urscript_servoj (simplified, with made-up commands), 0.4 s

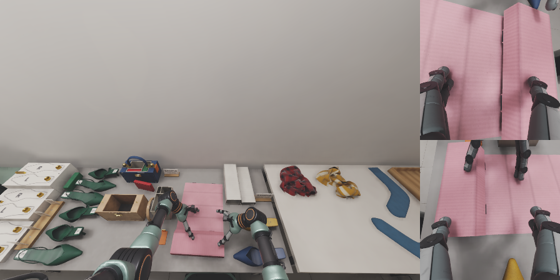R joints -8 -6 82 34 -72 -10, 362 -53 83, 7 61 -79, 100 -4 6, 126, tips 0 -75 146, 12 74 147, -12 74 146. L joints 13 -3 51 29 -78 -8, 392 90 40, -20 -51 -83, -98 4 21, 126, tips 0 74 146, 12 -74 147, -12 -71 148. Torso joints 898. Base. Head 0 43. Camera 131 0 925, 73 0 -68, 0 -100 0
right: servoj([-0.1480, -0.1046, 1.4233, 0.5889, -1.2579, -0.1812])
right: rq_move(0)
right: set_thumb([0.000, -0.075, 0.146])
right: set_index([0.012, 0.074, 0.147])
right: set_middle([-0.012, 0.074, 0.146])
left: servoj([0.2247, -0.0503, 0.8863, 0.5059, -1.3655, -0.1379])
left: rq_move(0)
left: set_thumb([0.000, 0.074, 0.146])
left: set_index([0.012, -0.074, 0.147])
left: set_middle([-0.012, -0.071, 0.148])
set_torso([0.898])
set_base([0.000, 0.000, 0.0000])
set_head([0.0016, 0.7516])

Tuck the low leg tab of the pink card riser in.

right: servoj([-0.2937, -0.1267, 1.4974, 0.5787, -1.2149, -0.2249])
right: set_thumb([0.000, -0.075, 0.145])
right: set_index([0.012, 0.073, 0.147])
left: servoj([0.2479, -0.0499, 0.8326, 0.5079, -1.3556, -0.1383])
left: set_thumb([0.000, 0.072, 0.147])
left: set_index([0.012, -0.074, 0.146])
left: set_middle([-0.012, -0.083, 0.142])
set_head([-0.0006, 0.7533])
